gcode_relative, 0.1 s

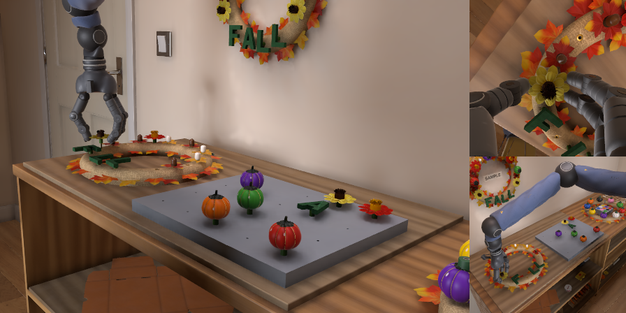R 855 189 86, 3 -2 -100, 37 -93 3, 50, tips 0 -37 176, 15 36 178, -15 36 178. Camera -162 -802 372, 85 47 -24, 49 -87 3

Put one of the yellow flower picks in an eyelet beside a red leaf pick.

G91 G1 X0.3 Y0.0 Z-0.4 A0.0 B0.0 C0.0 S48.5
